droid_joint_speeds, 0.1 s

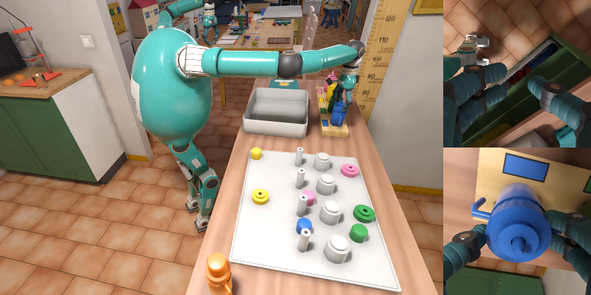R joints 80 65 -64 51 -91 88 117, 575 -477 947, 2 -1 -100, 42 91 0, 46, tips 0 -32 145, 12 31 146, -12 32 146. L joints 69 94 -32 123 -68 105 57, 333 329 1096, -1 0 -100, 100 8 -1, 19, tips 0 19 145, 12 -17 147, -12 -17 147. Torso joints 476. Base. Camera -287 -1105 1475, 32 73 -61, 89 -45 -6

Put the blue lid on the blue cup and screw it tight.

[0.02, -0.04, 0.01, -0.10, 0.01, 0.04, 1.63, 0.75, 0.000, 0.000, 0.000, 0.000, 0.000, 0.000, 0.000, 0.000, 0.000, 0.00, -0.01, 0.00, 0.00, 0.00, 0.00, 0.00, 0.85, 0.000, 0.000, 0.000, 0.000, 0.000, 0.000, 0.000, 0.000, 0.000, 0.000, 0.000, 0.000, 0.00]
